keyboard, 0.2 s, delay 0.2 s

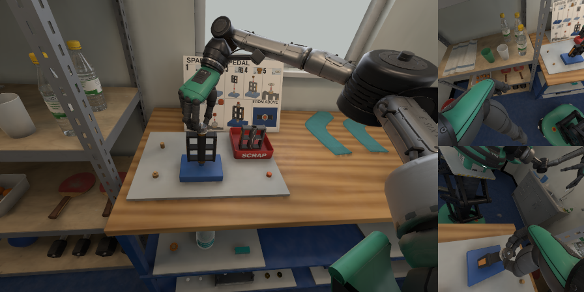R -29 261 409, 0 100 0, -60 0 -80, 21, tips 15 28 124, 24 65 125, 6 63 126, -10 40 65, -21 39 59. L -464 80 47, 40 91 -14, 33 -29 -90, 96, tips 15 12 123, 21 -106 124, 4 -106 125, -13 -107 122, -28 -104 102. Base. Head -28 32. Camera 1289, 4 63 78, 100 -7 0

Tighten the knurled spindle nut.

R> d1 r1 w1 e22 x16 index 0 -1 1 middle 0 -1 0 ring 0 0 -2 little -1 0 -2
